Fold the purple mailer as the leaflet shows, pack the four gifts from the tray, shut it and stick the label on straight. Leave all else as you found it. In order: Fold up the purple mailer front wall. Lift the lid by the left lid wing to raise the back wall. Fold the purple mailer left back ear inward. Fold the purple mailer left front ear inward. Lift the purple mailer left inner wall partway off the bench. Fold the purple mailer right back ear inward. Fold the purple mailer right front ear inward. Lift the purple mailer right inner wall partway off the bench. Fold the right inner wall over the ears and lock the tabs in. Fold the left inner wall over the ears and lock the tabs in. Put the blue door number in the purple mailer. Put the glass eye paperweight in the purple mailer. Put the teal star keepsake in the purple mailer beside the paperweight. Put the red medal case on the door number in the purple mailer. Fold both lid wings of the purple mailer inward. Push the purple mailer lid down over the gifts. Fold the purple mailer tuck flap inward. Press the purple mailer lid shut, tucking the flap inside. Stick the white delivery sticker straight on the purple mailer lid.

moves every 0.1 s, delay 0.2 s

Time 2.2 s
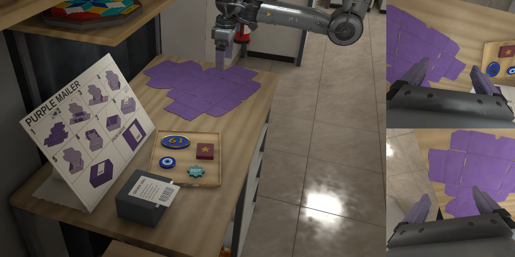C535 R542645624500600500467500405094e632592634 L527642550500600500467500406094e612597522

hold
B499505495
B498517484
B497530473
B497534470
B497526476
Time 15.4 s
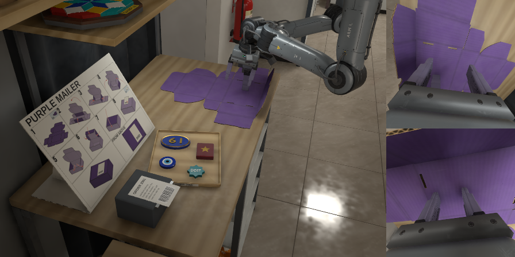C535 R556691597495600501473500404050e646625621 L540669567485599504404485523084e612625497

R501510500504501513500 L454503502498493492500
R500510500504501513500 L452503501498493492500
R499510500504502513500 L453506502498495493500
R498510500504502512500 L453509504498496495500
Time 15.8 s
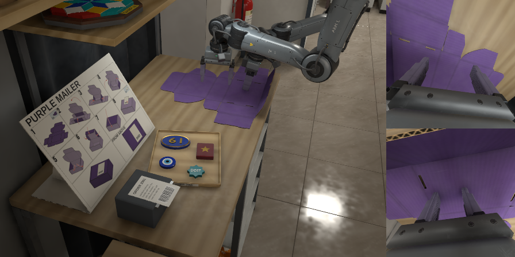C535 R556690597480598506472500404050e649625628 L519670568498600501401498514094e599625517

R499511501502501507500 L454514506
R499511501 L457520507
L468531505
L479536503
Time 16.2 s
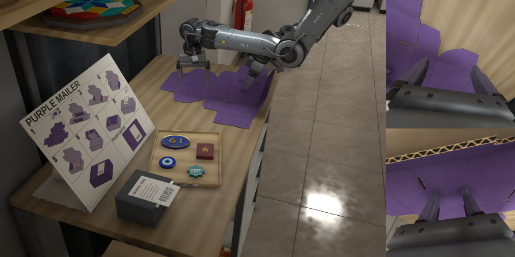C535 R556690597468594510471500404050e650624638 L497677571505600499401505509094e574616530

L491525501
L497508500
hold
hold
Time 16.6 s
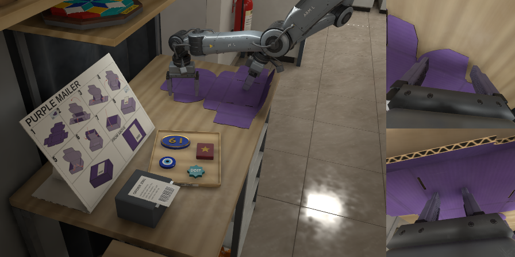C535 R556690597468594510471500404050e650624638 L491687572505600499401505509094e567612533

hold
hold
L499501498
hold
hold
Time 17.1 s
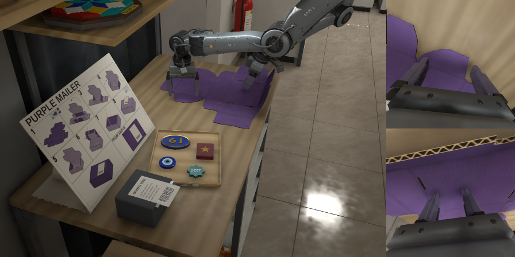C535 R556690597468594510471500404050e650624638 L491687572504600499400505509094e567612532

hold
L499505500
L500511500
L501510500
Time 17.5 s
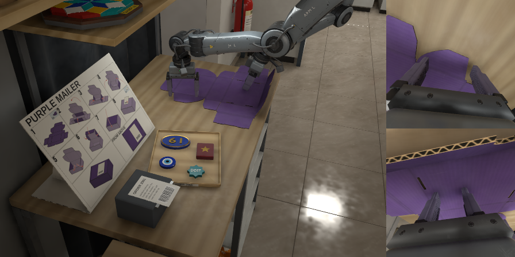C535 R556690597468594510471500404050e650624638 L491688572504600499400504509094e567612532

L502507499500501500500
L505503499
L510503499
L511502499
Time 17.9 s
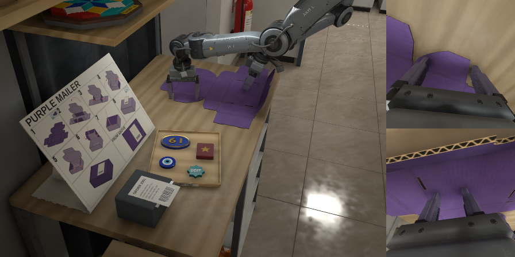C535 R556690597468594510471500404050e650624638 L491691572504600499401504509094e566611533

L509500499
L510498499
L510496498
L511492498
